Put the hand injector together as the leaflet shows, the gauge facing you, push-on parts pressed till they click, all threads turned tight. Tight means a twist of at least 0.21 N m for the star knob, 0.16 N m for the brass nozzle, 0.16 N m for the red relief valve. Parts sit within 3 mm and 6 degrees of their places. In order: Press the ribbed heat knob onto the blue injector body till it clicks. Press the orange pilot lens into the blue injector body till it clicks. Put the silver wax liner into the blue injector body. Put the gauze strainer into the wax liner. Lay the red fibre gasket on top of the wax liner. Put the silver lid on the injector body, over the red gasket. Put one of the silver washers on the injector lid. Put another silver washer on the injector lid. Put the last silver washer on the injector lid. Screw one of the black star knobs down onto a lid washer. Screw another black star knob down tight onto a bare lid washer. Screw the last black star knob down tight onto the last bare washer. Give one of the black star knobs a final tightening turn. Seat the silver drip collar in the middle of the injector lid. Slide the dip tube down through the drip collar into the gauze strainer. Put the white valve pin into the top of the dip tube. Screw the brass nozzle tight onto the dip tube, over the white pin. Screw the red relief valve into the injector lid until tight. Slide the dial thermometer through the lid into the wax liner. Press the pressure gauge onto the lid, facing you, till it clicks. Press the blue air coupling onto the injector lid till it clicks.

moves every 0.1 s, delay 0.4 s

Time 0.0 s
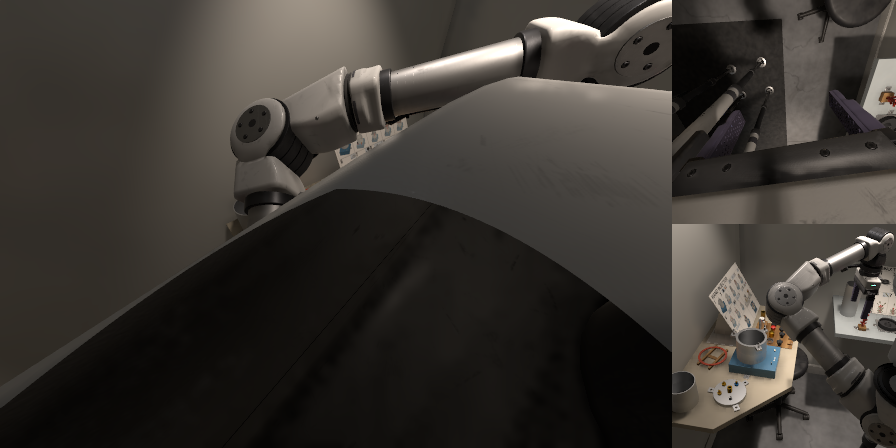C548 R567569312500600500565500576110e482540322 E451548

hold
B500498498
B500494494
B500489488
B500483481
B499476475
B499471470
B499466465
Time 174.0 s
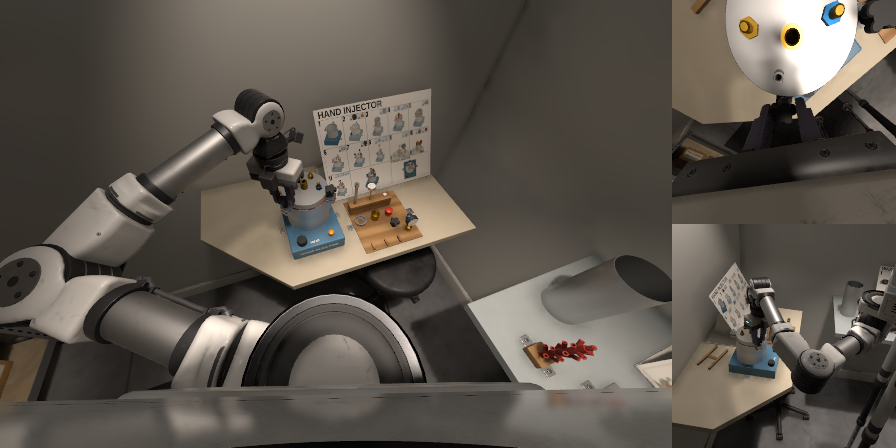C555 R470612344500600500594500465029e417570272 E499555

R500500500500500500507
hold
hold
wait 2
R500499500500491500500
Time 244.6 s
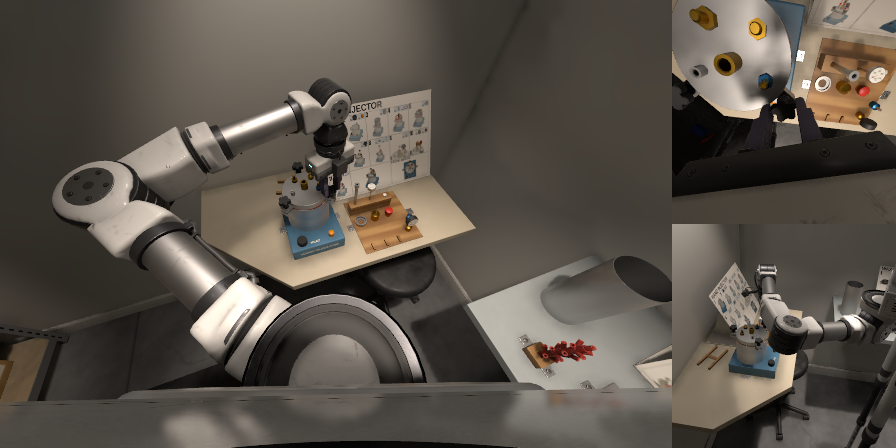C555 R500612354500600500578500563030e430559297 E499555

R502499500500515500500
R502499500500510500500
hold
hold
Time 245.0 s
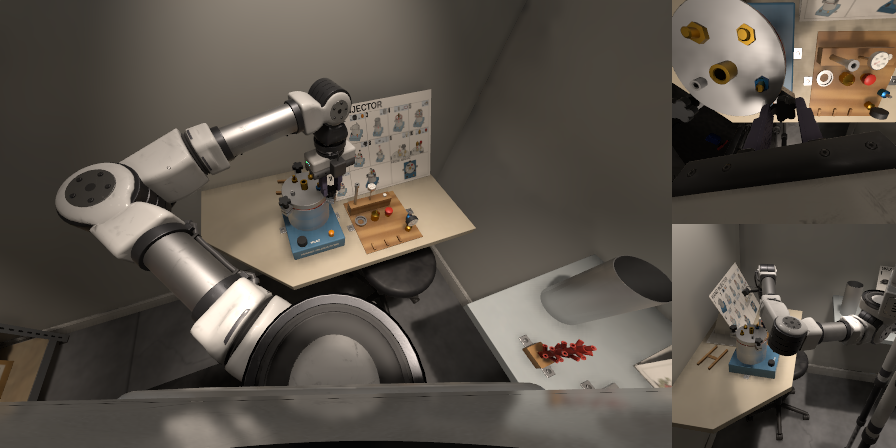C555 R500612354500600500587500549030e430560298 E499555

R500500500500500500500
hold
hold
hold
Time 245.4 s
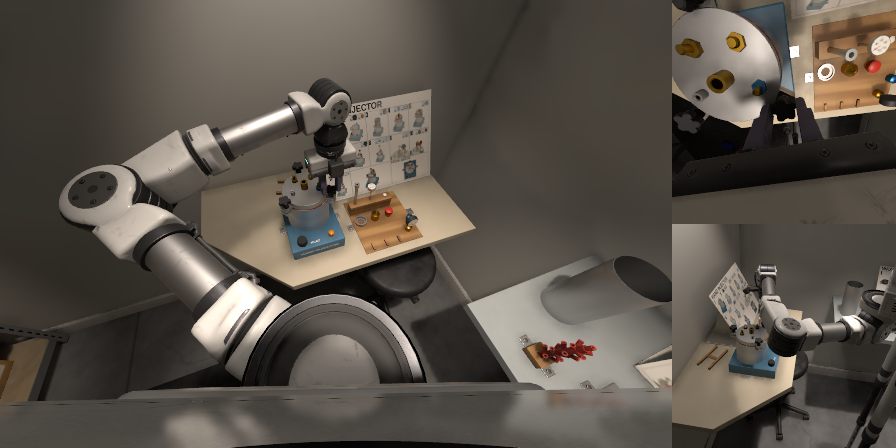C555 R499612354500600500592500540030e430560298 E499555

R501500500500500500520
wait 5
R500499500
R501492500500502500500
R503483500500503500500
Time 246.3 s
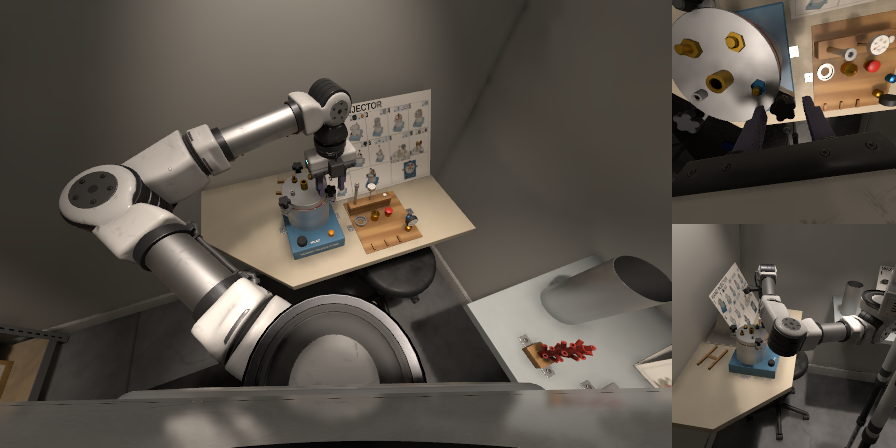C555 R500612354500600500592500540050e430560298 E499555

R508482502500507500500
R514487503500512500500
R519493505500516500500
R521496505500518500500
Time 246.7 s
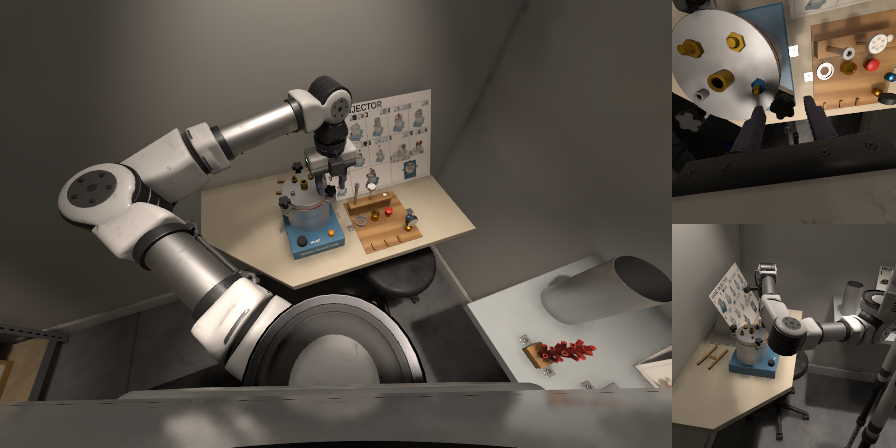C555 R500609354500600500592500538050e430559298 E499555

R522498505500519500500
R522499505500519500500
R522501506500519500500
R522504505500519500500
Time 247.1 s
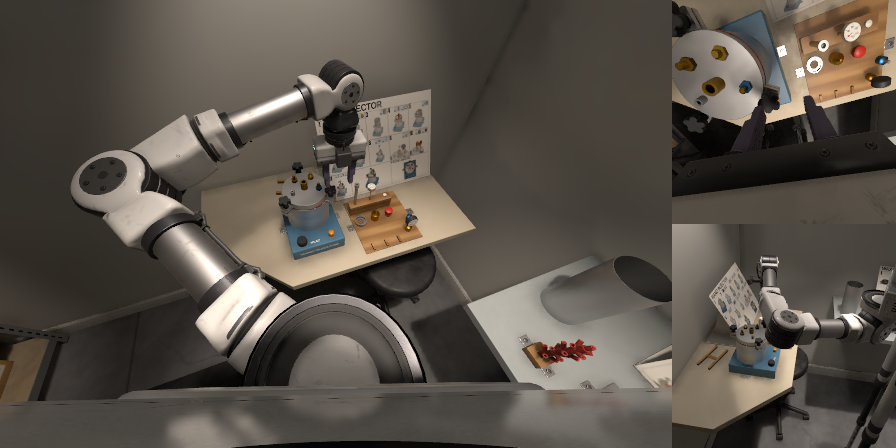C555 R508605356500600500599500516050e435558303 E499555

R521511505500518500500
R520519505500518500500
R517530505500515500500
R514540503500511499500
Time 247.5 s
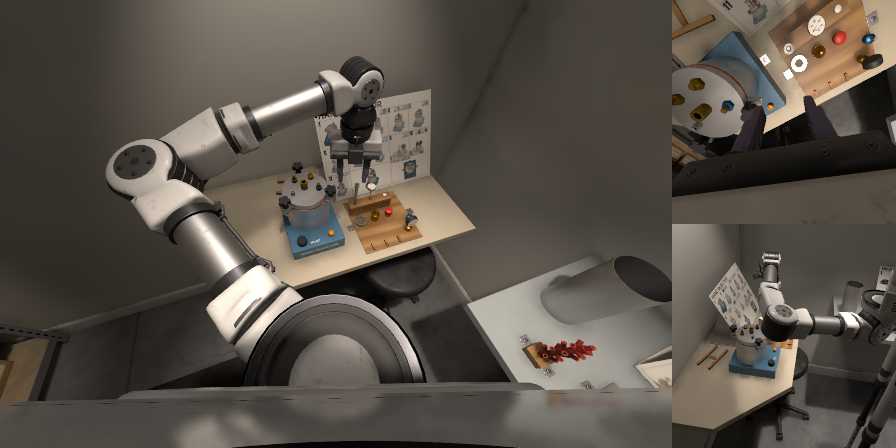C555 R517606358500600500599500489050e441559310 E499555

R508548502500507499500
R504552501
R501552500
R500550500
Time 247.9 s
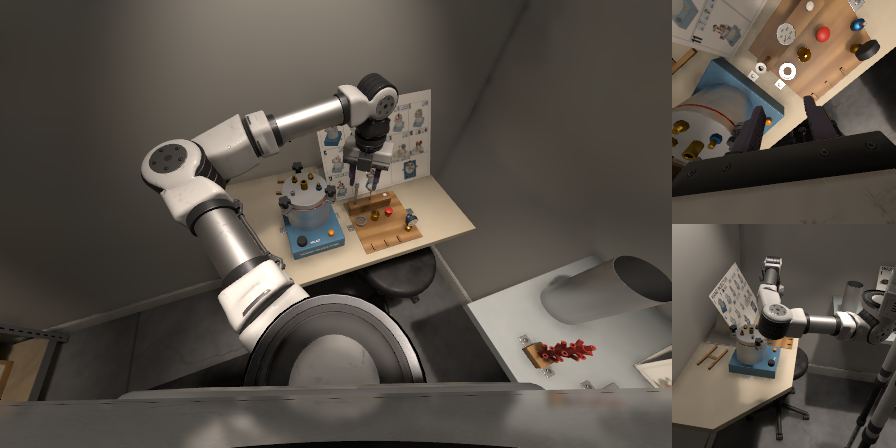C555 R523619360500600499595500470050e445565316 E499555

R500542500
R500533500
R500519500
R500508500
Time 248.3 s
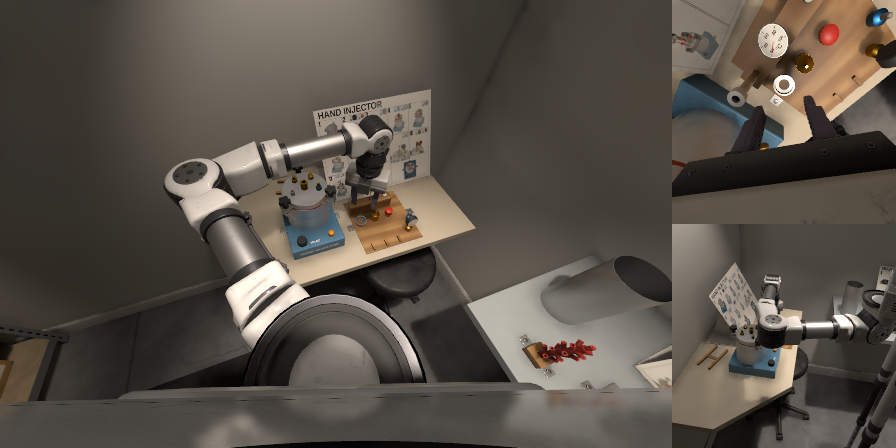C555 R524640360500600499595500468050e445575317 E499555

hold
hold
R500509499
R500519499
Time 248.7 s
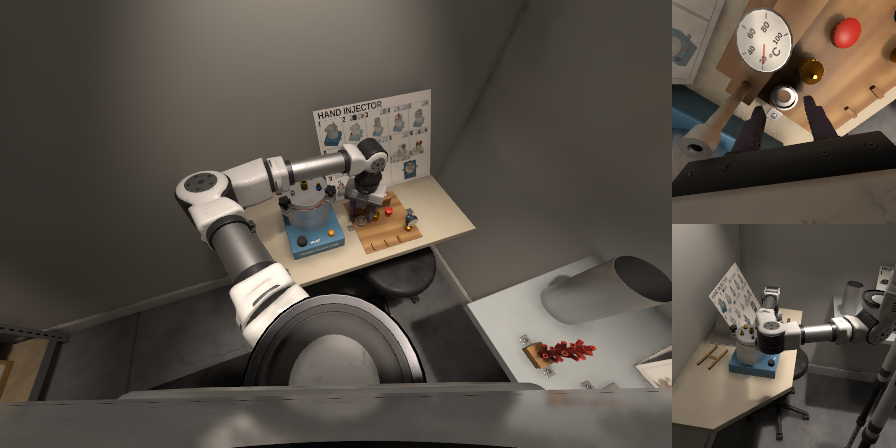C555 R524647360500600500595500469050e445580317 E499555

R500523499
R500519500
R500511500
hold
hold
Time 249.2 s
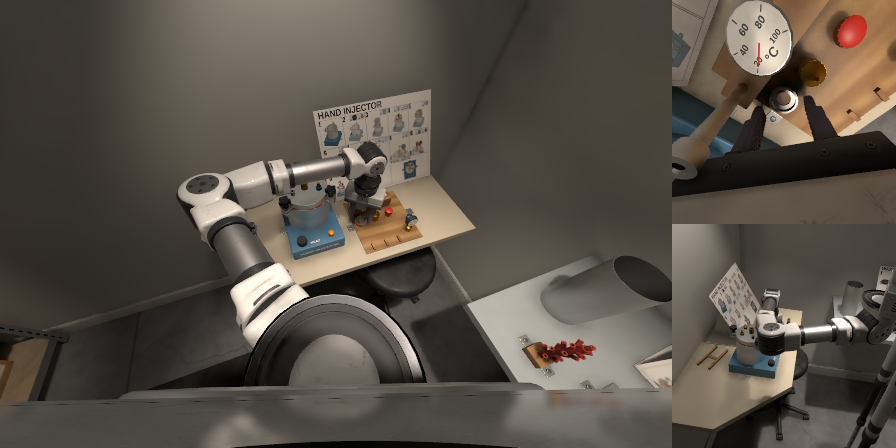C555 R524653360500600500595500469050e446582317 E499555

hold
R500500500500500500460
R500500500500500500460
R500500500500500500460
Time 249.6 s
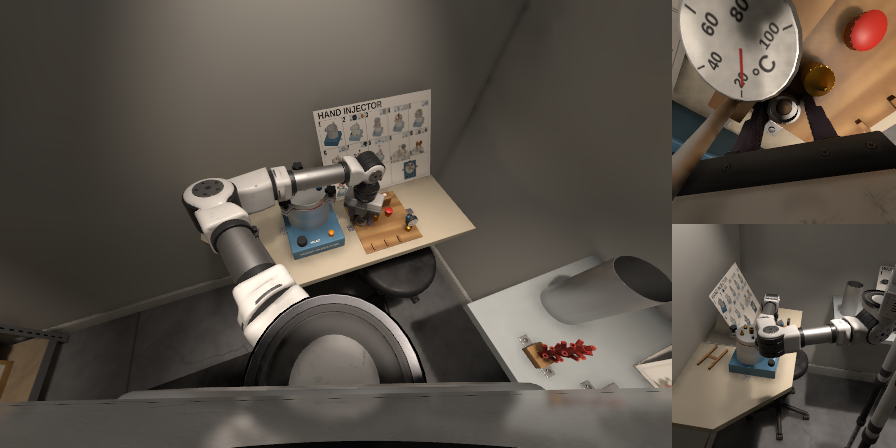C555 R524656360500600500595500469050e446584317 E499555

hold
R500500500500500500460
R500500500500500500490
R500500500500500500490
R500500500500500500490
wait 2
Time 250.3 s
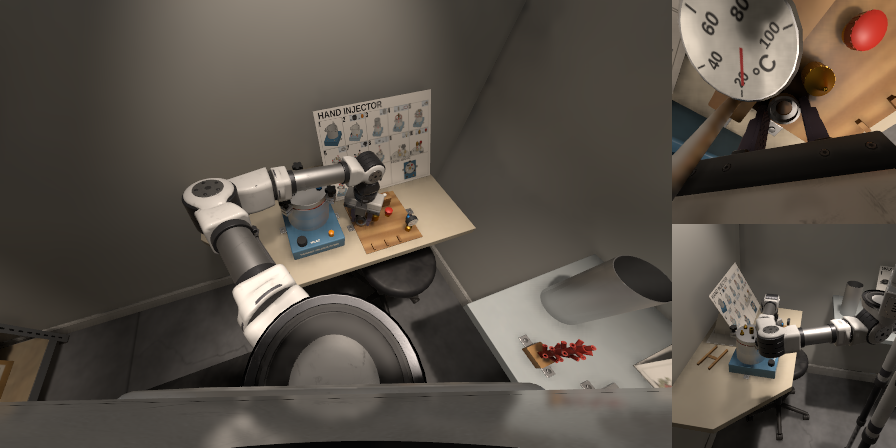C555 R524656360500600500595500469039e446584317 E499555

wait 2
R500484500e498495499
R500466500e497486499
R499451500e497479499
R499447499
R500444500
R500444500500499500500
R497446500500495500500
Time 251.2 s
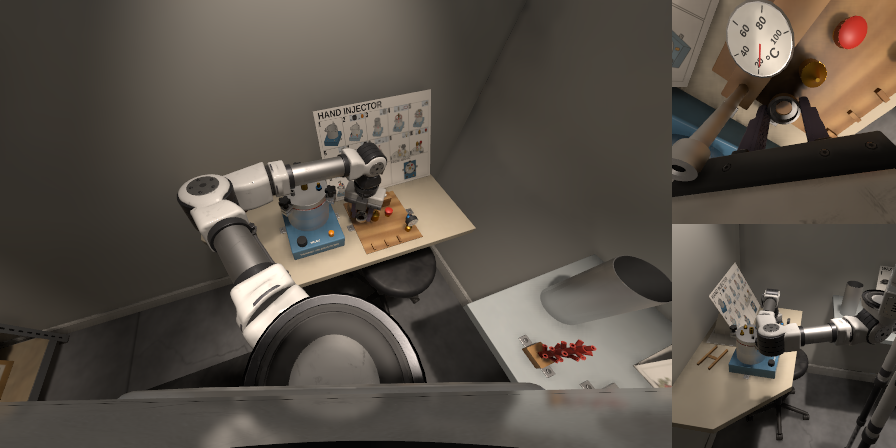C555 R524644360500600500595500469039e445579316 E499555

R491450499500488500500
R483458500500478501500
R476465500500467501500
R469473500500456500500
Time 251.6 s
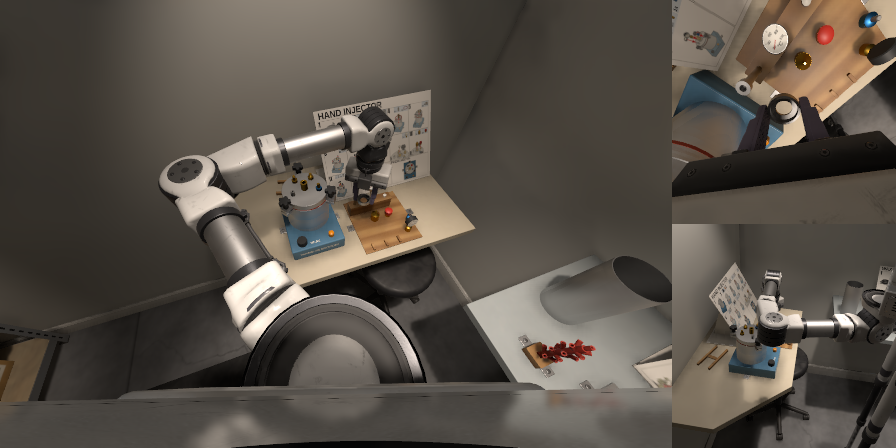C555 R523622360500600500596500471039e445568316 E499555

R464480500500449500500
R461488500500445500500
R460493500500444500500
R460497500500444500500
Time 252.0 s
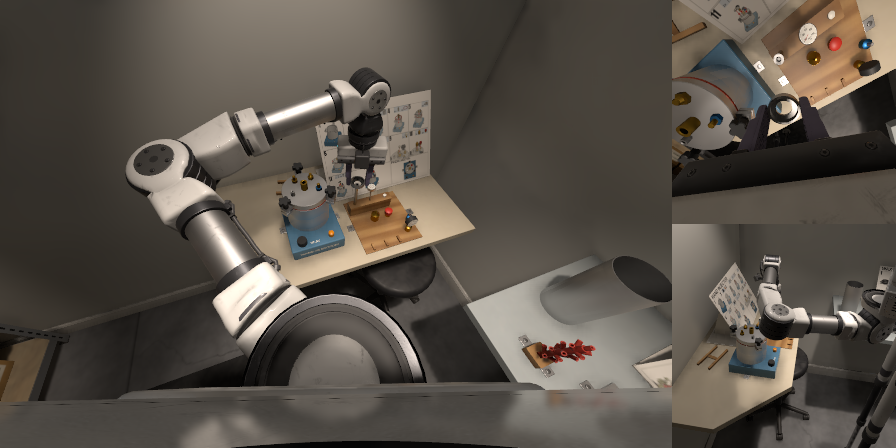C555 R515607360500600500599500514039e440559310 E499555

R460499500500444500500
R461501500500445500500
R463502500500447500500
R470507500500457500500
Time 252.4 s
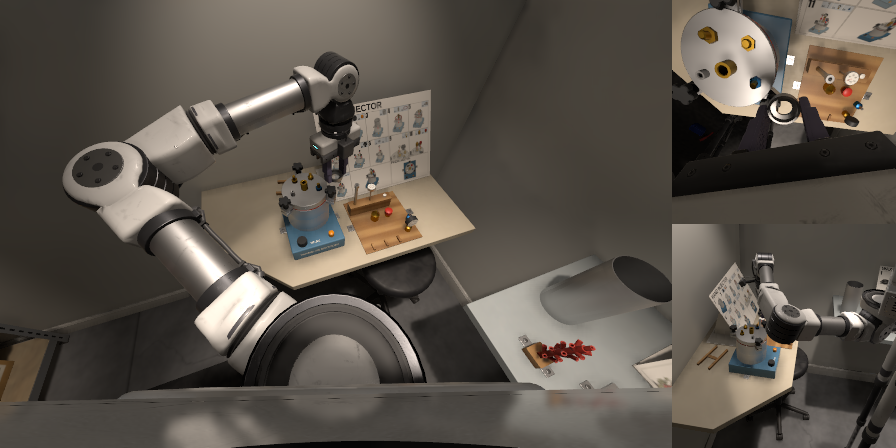C555 R497603359500600500553500585039e432553299 E499555

R479510500500469501500
R489508500500484501500
hold
hold
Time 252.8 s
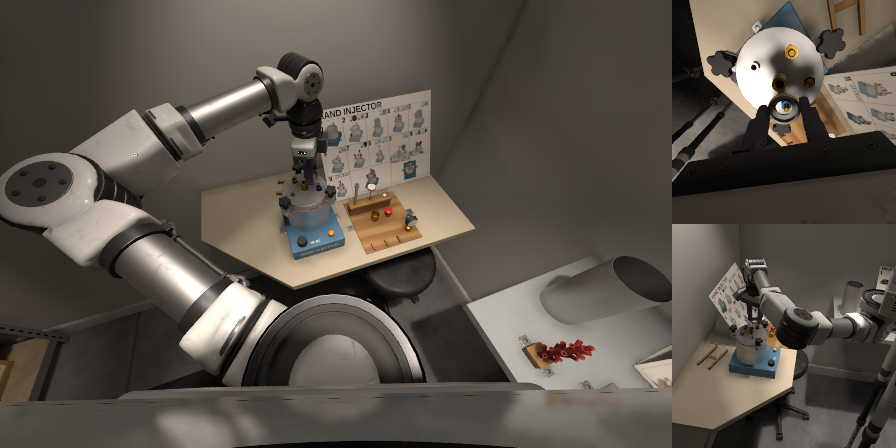C555 R483605359500600500489500599039e428550289 E499555

hold
R500501501500500499500
R500503501
R499505501
R500505500
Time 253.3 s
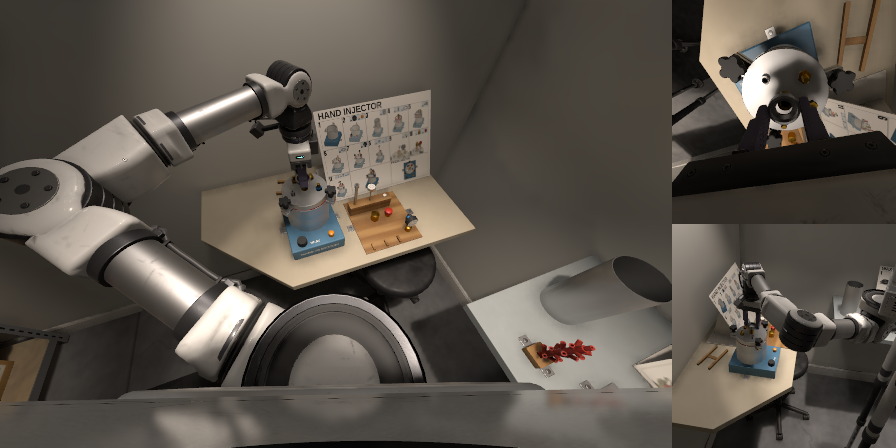C555 R481607359499600500480500598039e427550288 E499555

R500506500
R500506500
R500506500
R500506500
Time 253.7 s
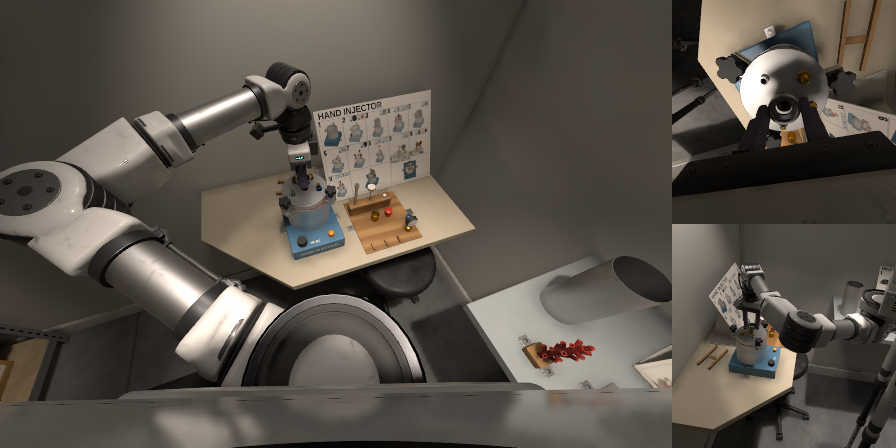C555 R481608360500600500479501598039e426551288 E499555

R500506500
R500506500
R500506500
R500506500
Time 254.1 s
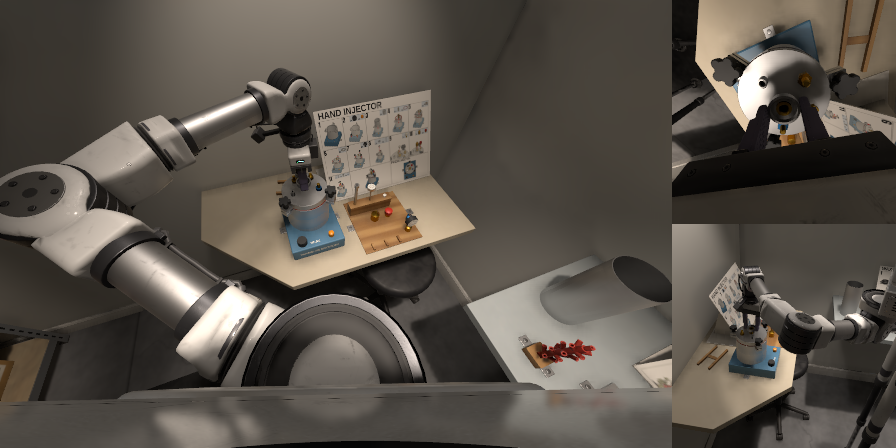C555 R481611360500600500480500598039e426552288 E499555

R500506500
R500505500
hold
hold
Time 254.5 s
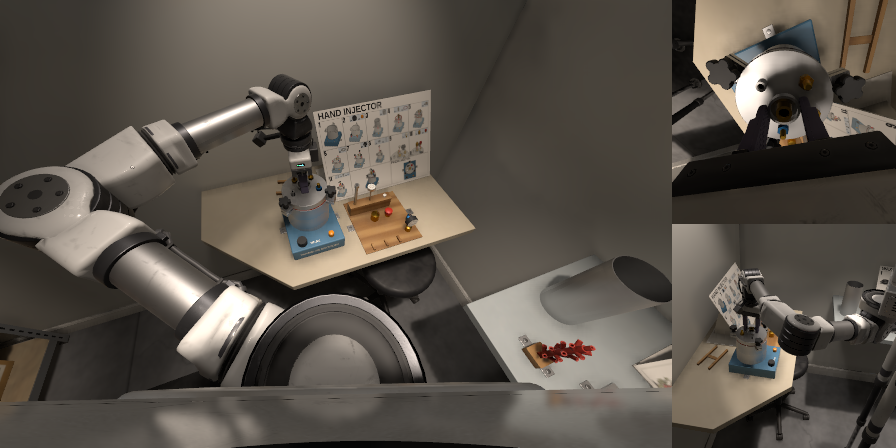C555 R481613360500600500480501598039e426553288 E499555

R500501500500500500510
R500501500500500500506
hold
hold
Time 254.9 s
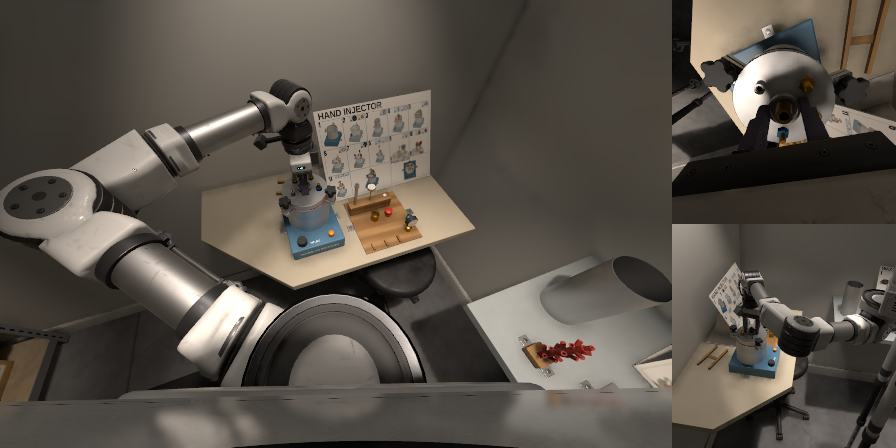C555 R481614360500600500480500598039e426554288 E499555

hold
hold
R501495500
R502486500
R506480502
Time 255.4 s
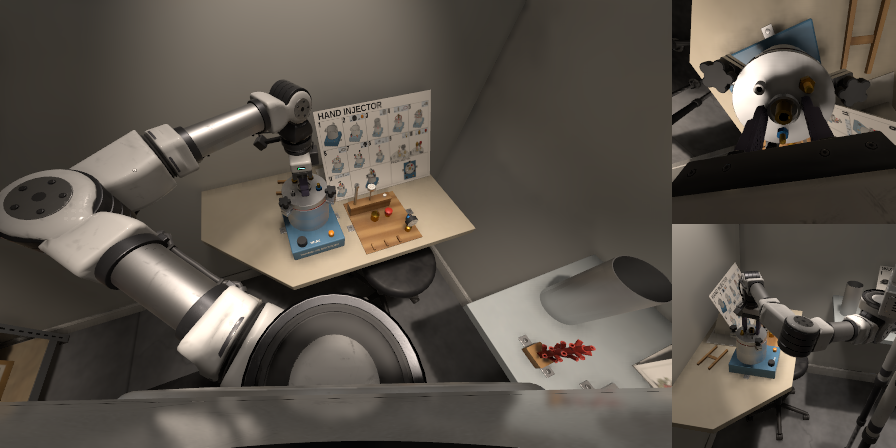C555 R481615360500600500480500598045e426554288 E499555

R513480504
R523486507
R534490511
R543495513
R549499515
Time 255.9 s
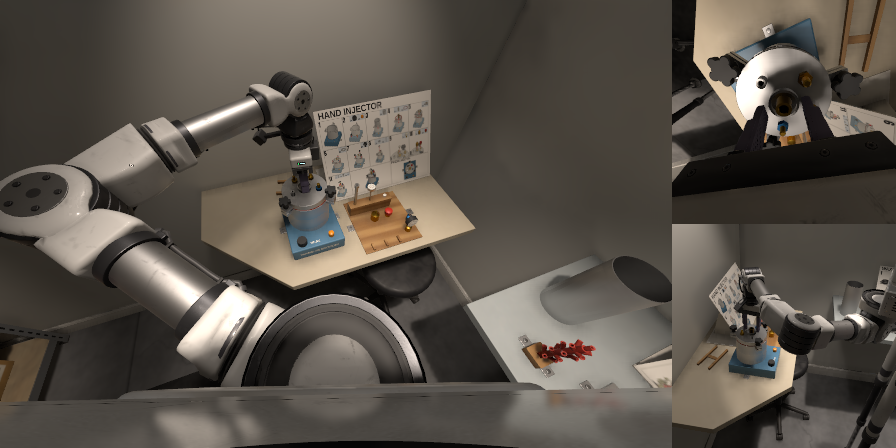C555 R483608360500600500480500598045e428551290 E499555

R549504515
R546509514
R539515512
R531520510
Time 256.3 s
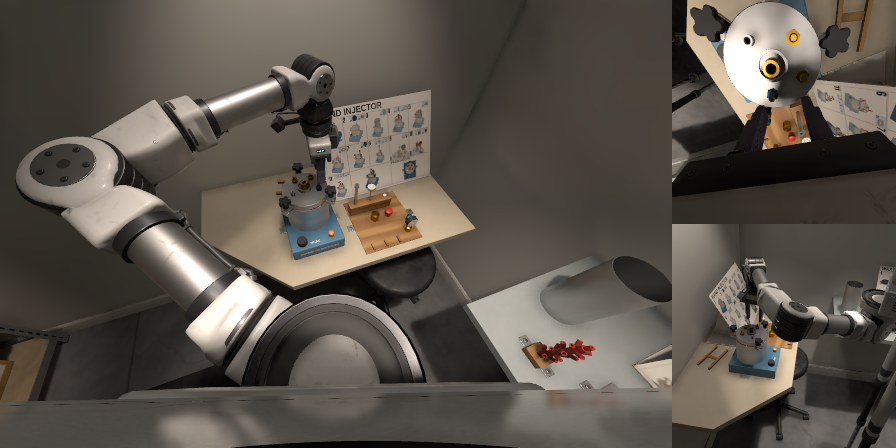C555 R499606366500600500480500598045e436548301 E499555

R521523507
R512524504
R506520501
R502511500
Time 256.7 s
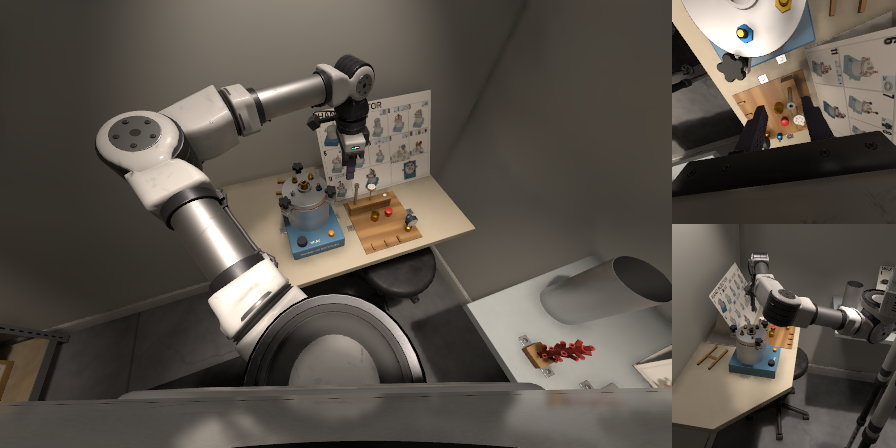C555 R514610370500600499479501598045e446550313 E499555

hold
hold
R500507501500500500482
R500515502
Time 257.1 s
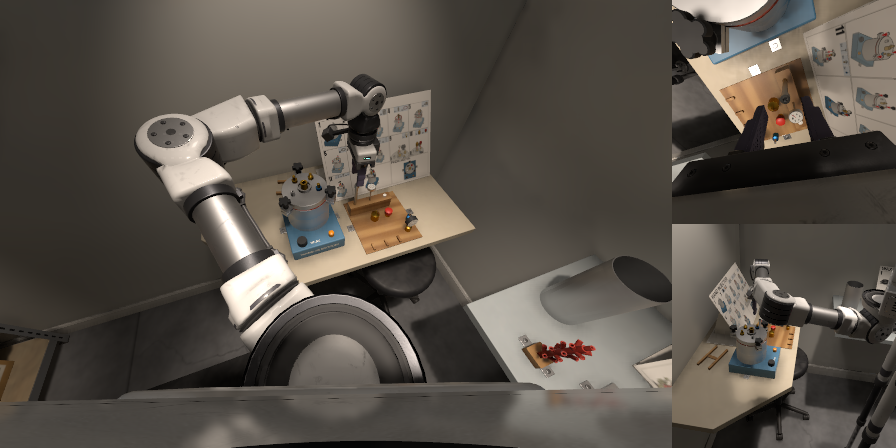C555 R519619372500600500479500598045e448554316 E499555

R500518502
R500515501
R500508500
hold
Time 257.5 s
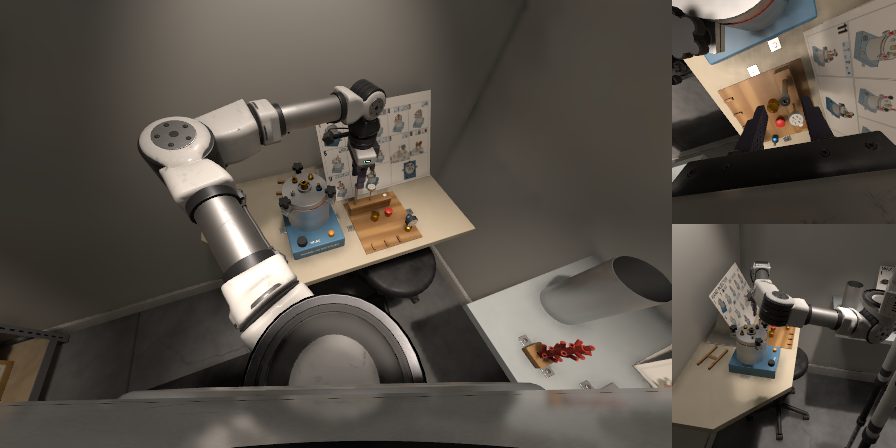C555 R519622372500600500480500598044e449555317 E499555

hold
R500500500
hold
hold
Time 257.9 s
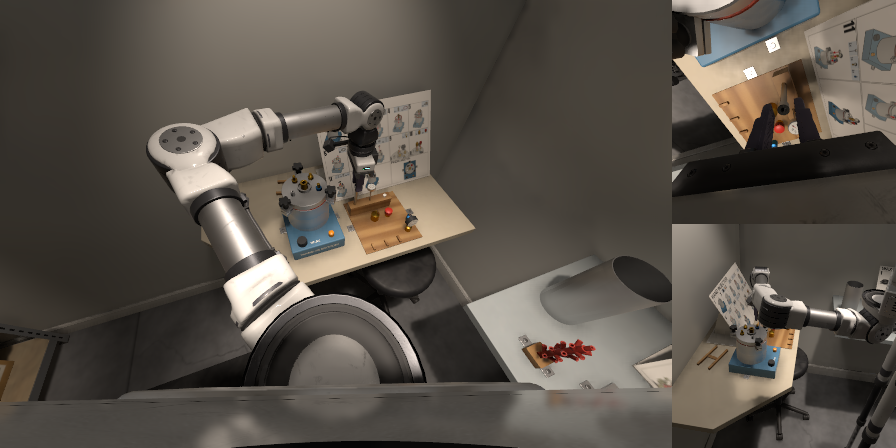C555 R519625372500600500480500598027e449557317 E499555

R500500500501500500473
hold
hold
hold
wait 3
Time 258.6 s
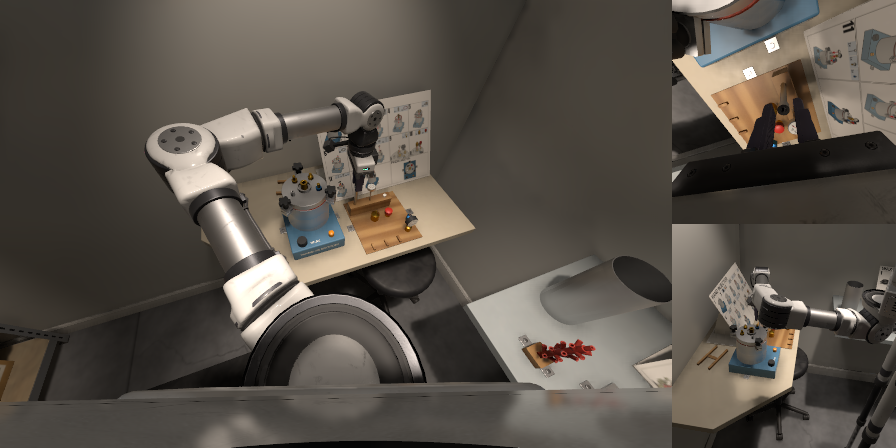C555 R519625372500600501480499598014e448557317 E499555

hold
R500484500
R500468500
R499453500
R497449499
R492447497
R486448495
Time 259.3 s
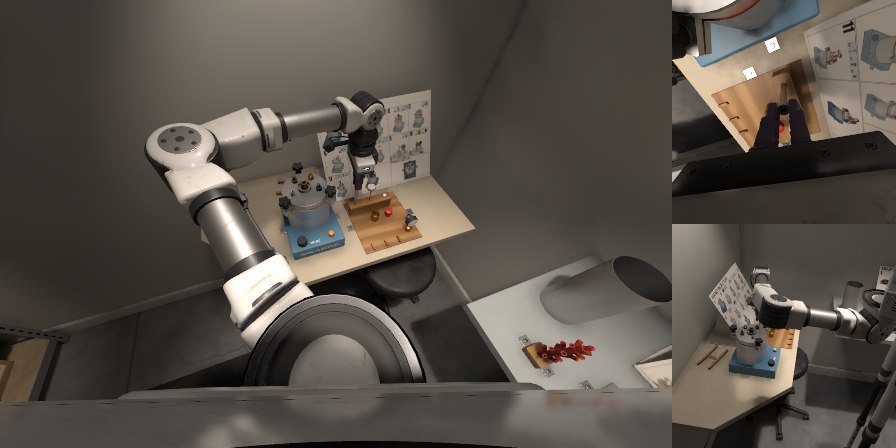C555 R519619372500600501479499598013e448554316 E499555

R478451493
R473455491
R467459489
R463462488
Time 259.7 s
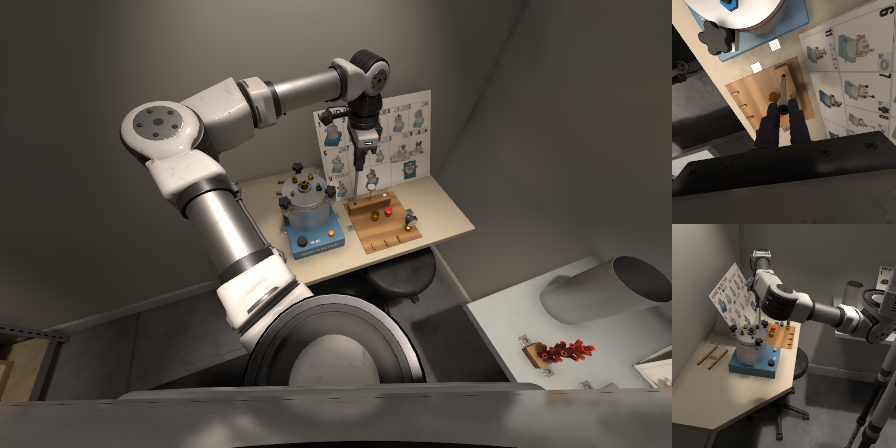C555 R517601372500600501479499598013e448544312 E499555

R460465488
R459469487499500501500
R461476487
R465484489
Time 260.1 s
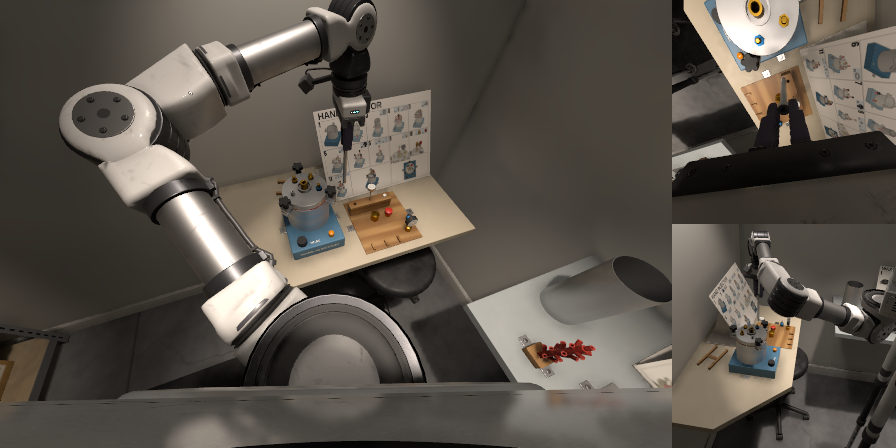C555 R503581367501600501480499598013e442538302 E499555

R471494492
R478503493
R486512496
R493516498
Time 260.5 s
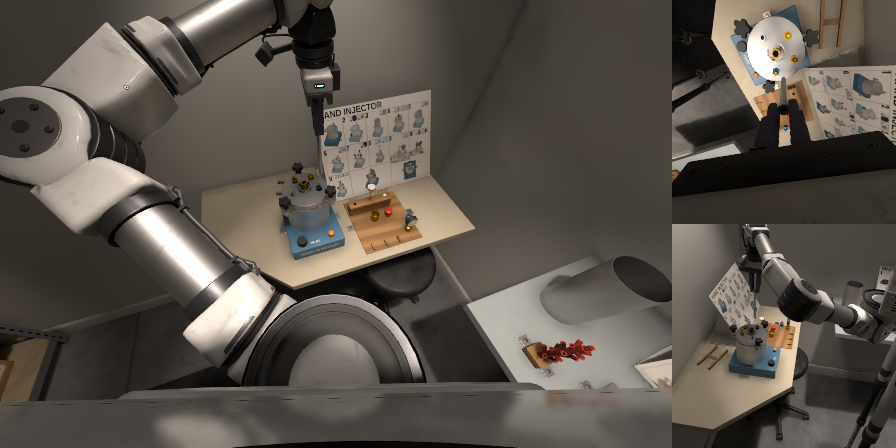C555 R488571362500600500480500598013e436535292 E499555

R497513499
hold
hold
hold
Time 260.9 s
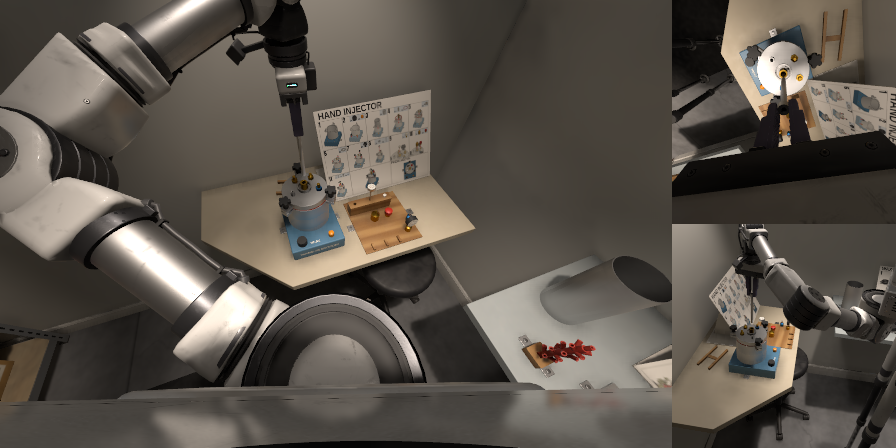C555 R481573360500600500480500598013e432538288 E499555

R500501501
R500503501500499499500
R499505501
R499506500
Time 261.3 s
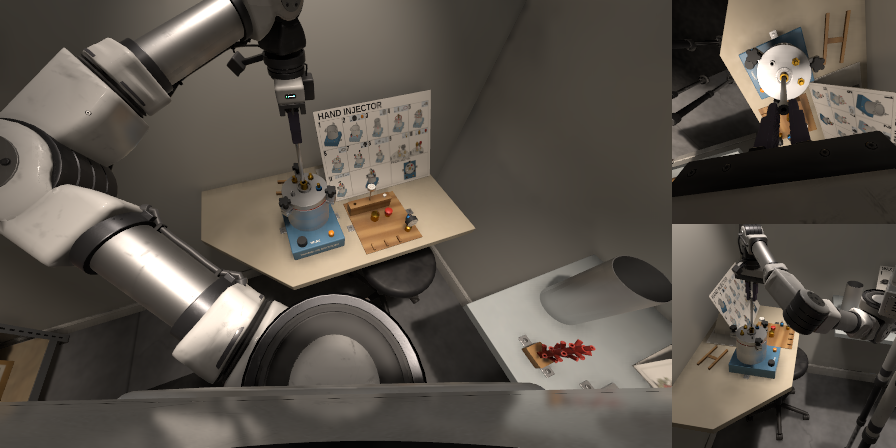C555 R481576360500600500480500598013e431539288 E499555

R500506500
R500506500
R500506500
R500504500
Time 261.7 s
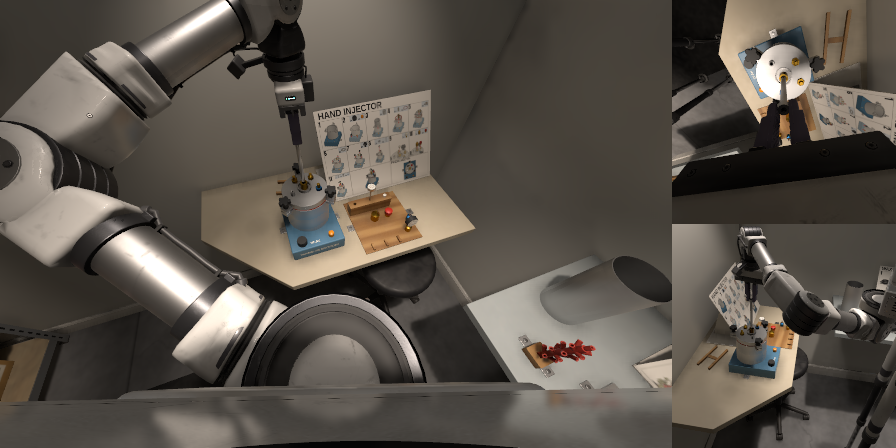C555 R481578360501600500479500598013e431540287 E499555

hold
hold
R500513500
R500528500
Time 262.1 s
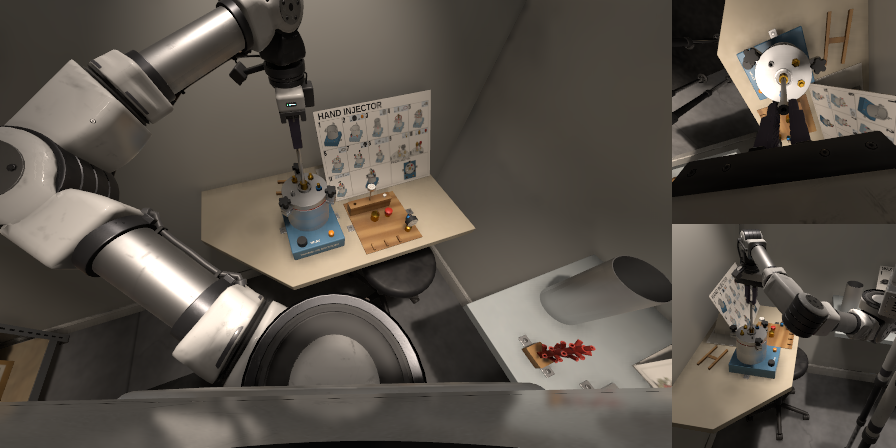C555 R481580360501600500479500598013e430541287 E499555

R500541500501500500500
R500546500
R500545500
R500540500
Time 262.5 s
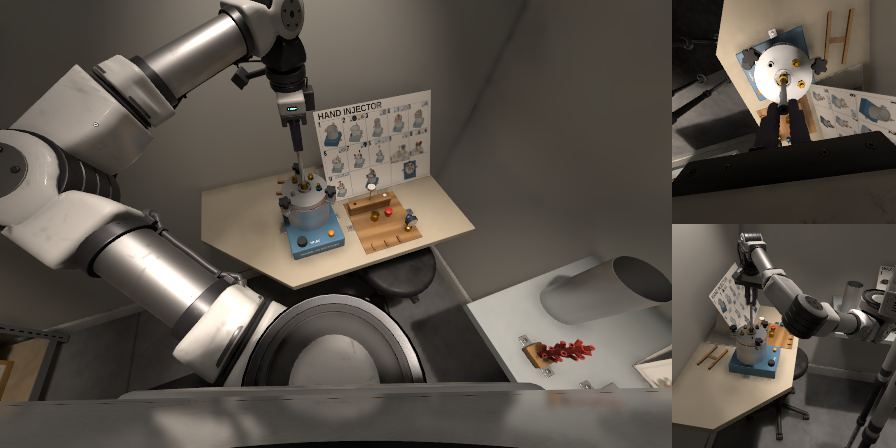C555 R481585360500600500479500598013e429543288 E499555

R500530500
R500521500
R500511500
R500504500
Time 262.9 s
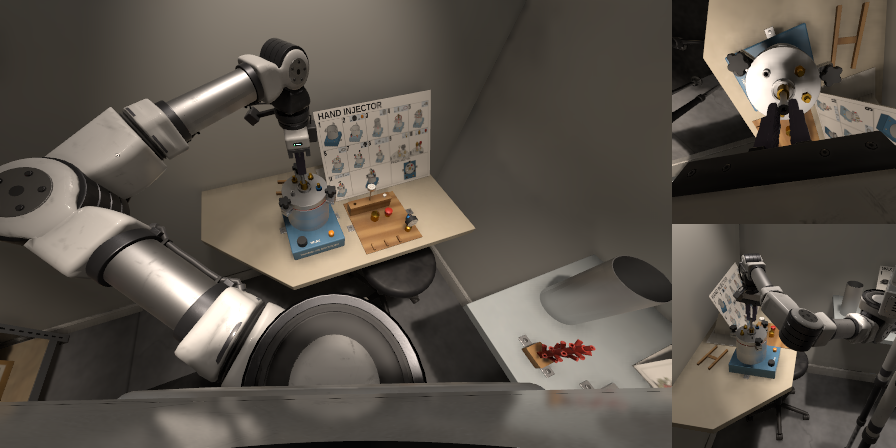C555 R481603360500600501479499598013e426551288 E499555

hold
hold
R500500500500500500511
hold
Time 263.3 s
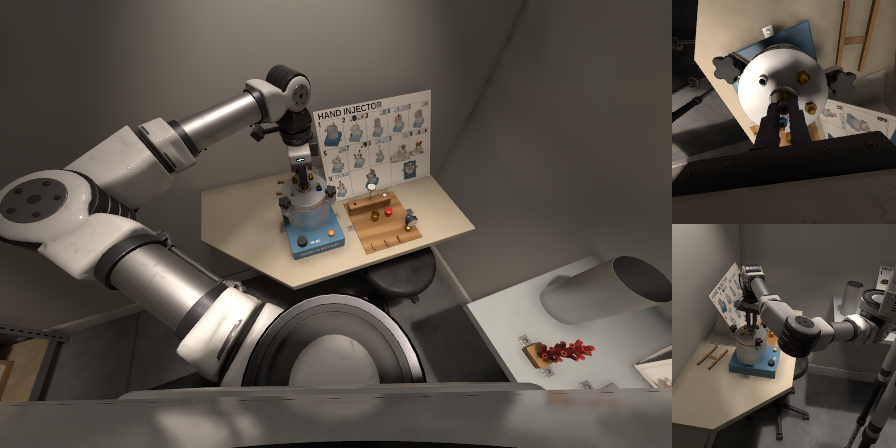C555 R481608360500600501479499598013e426554288 E499555

hold
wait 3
R501495500
R502485501
R508480503
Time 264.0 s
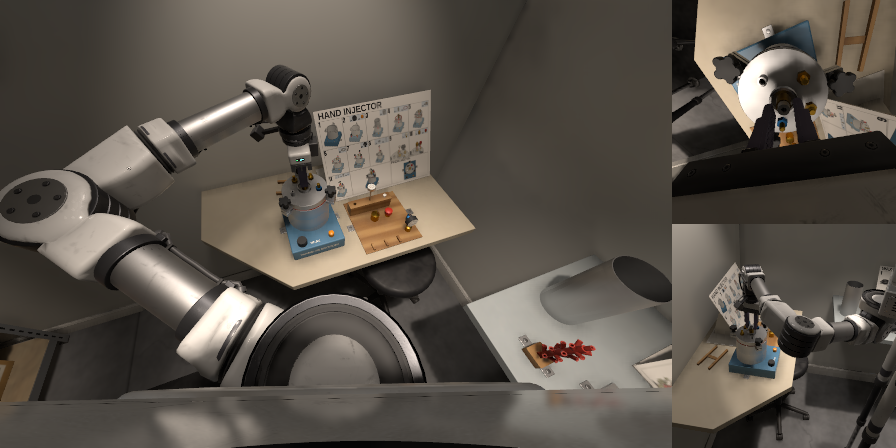C555 R481608360500600501479499598024e426554288 E499555

R516484505
R528495509
R539504513
R547512516
R551517517
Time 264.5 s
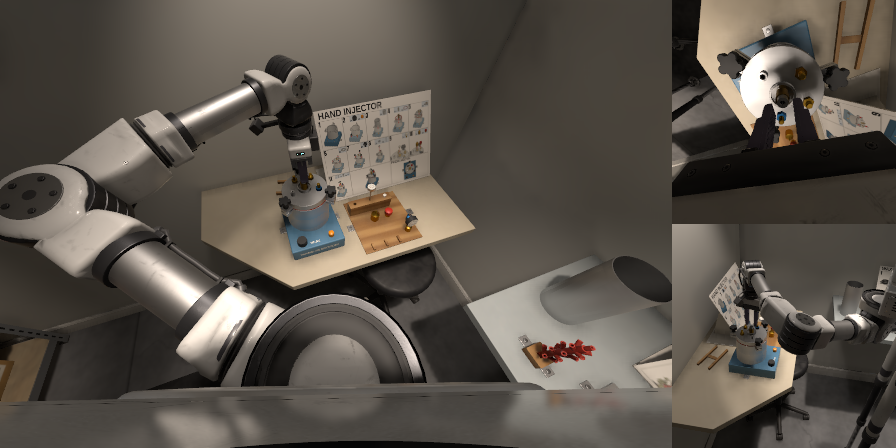C555 R483603361500600501479499598024e428551290 E499555

R552520517500501500500
R552522517
R552524517500500500500
R552524517
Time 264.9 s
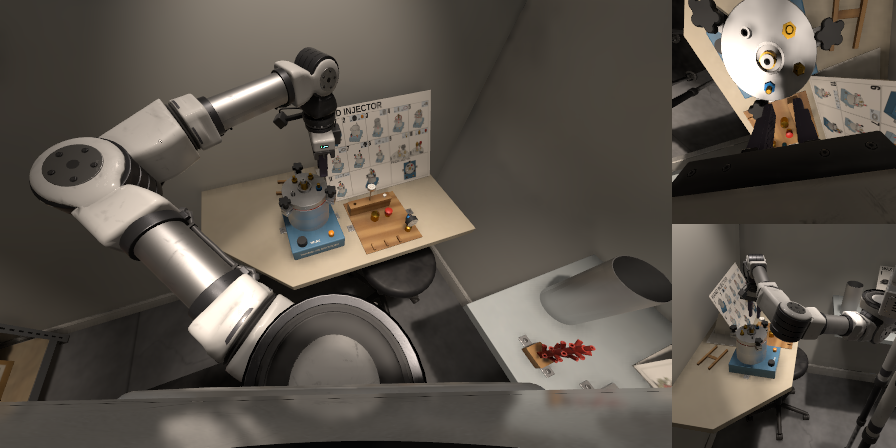C555 R499605366500600501479499598024e437551304 E499555

R551526516
R549529516500500500500
R544534514
R537539512
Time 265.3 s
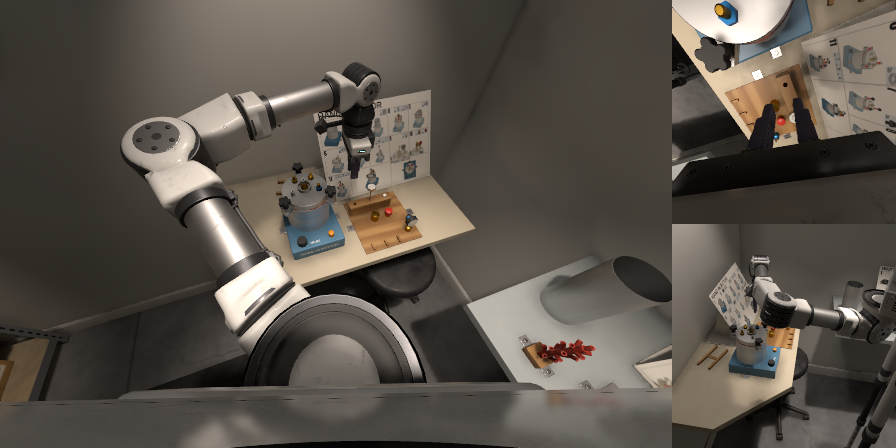C555 R523615374500600500479500598024e452555319 E499555

R525539509
R515534506
R506524502
R502512500
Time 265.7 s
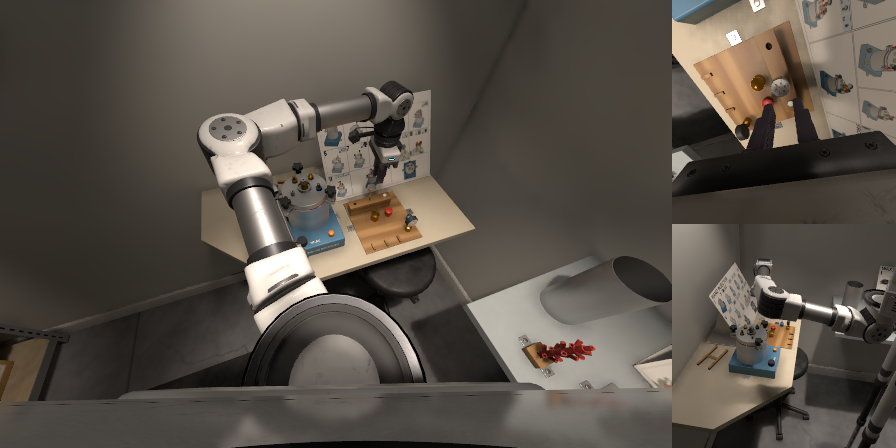C555 R539627379499600500479500598024e467562329 E499555

R500503500
hold
hold
hold
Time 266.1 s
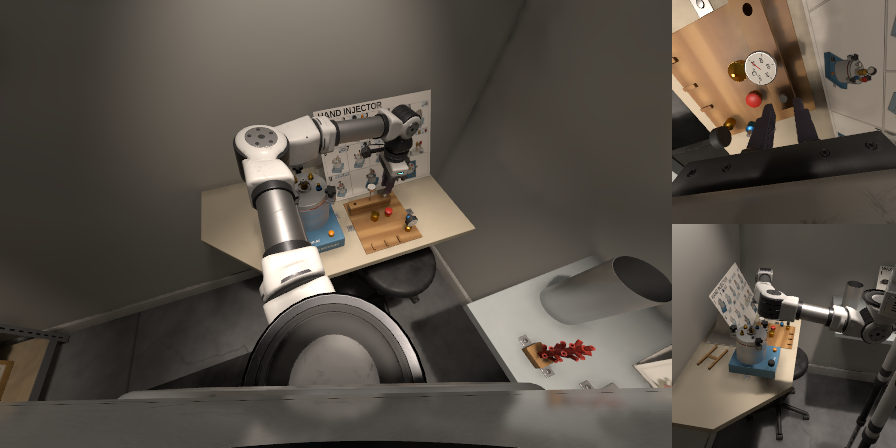C555 R545639381499600500479500598024e471567332 E499555

R501507500
R501515500
R500518499
R500515499
R500509500
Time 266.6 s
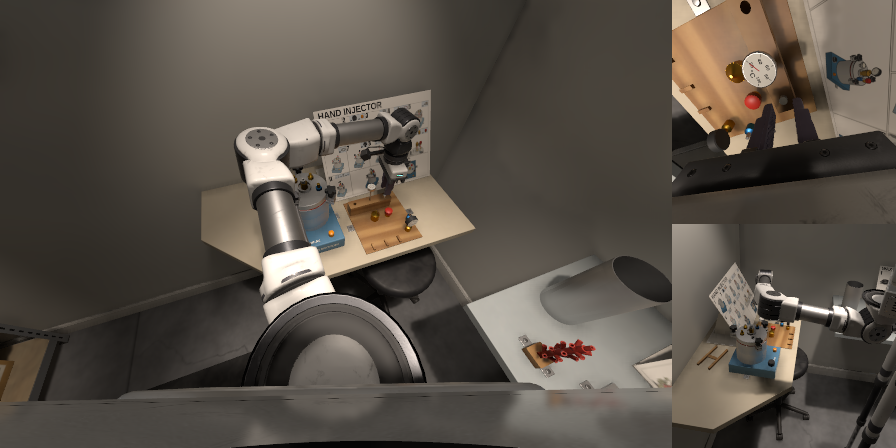C555 R545640382500600500479500598024e471568332 E499555

R500504500500500499500
hold
hold
hold
